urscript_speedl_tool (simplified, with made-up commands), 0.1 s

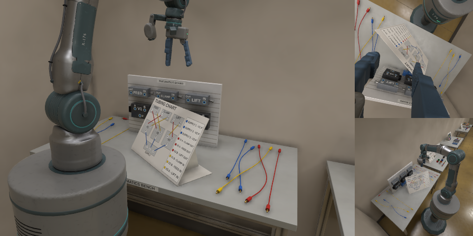R -29 123 1113, -9 100 2, -95 -9 28, 74. Base. Camera 593, 1 31 95, 100 -3 0

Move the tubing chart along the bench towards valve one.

speedl(in_tool([-0.122, -0.082, 0.102, -0.41, 0.12, -0.82]), a=5)
rq_move(68)
set_base([0.000, 0.000, 0.00])
